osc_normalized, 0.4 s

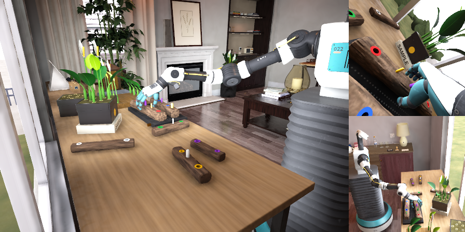R 520 -729 59, 15 -30 -94, 98 -8 18, 66, tips 15 7 125, 21 87 126, 4 88 126, -12 85 122, -28 87 110. Base. Camera 1129 211 383, -62 -72 -32, -76 65 -2

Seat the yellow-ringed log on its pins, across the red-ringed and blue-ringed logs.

[-0.001, -0.002, 0.173, 0.000, 0.000, 0.000, -0.39, 0.000, 0.011, 0.000, 0.000, -0.011, 0.000, 0.000, -0.011, 0.000, 0.000, 0.000, 0.000, 0.000, 0.000, 0.000, 0.000, 0.000, 0.000]
